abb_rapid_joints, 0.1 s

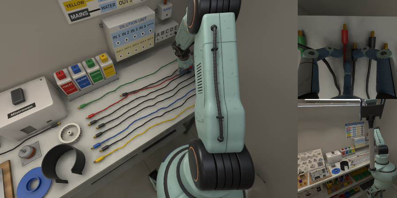R joints 31 46 95 139 -27 34, 450 -376 14, 1 -40 -92, -88 44 -20, 27, tips 0 -22 133, 18 11 133, -17 11 132. Torso joints 307. Base. Head -32 58. Camera 28 174 695, 45 -28 -85, -53 -85 0
MoveAbsJ [30.6,46.4,95.4,138.9,-26.9,34.5], vmax, fine, tool0;
g_MoveTo 26.6;
Set_thumb [0.0,-22.0,132.7];
Set_index [18.4,11.2,132.6];
Set_middle [-17.4,10.6,132.4];
Set_torso [307.1];
Set_base [0.0,0.0,0.0];
Set_head [-31.9,57.9];

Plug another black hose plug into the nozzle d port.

MoveAbsJ [29.5,47.9,91.7,140.9,-28.9,33.1], vmax, fine, tool0;
g_MoveTo 27.0;
Set_index [18.3,11.2,132.7];
Set_middle [-18.5,10.3,132.9];
Set_base [0.3,0.0,0.0];
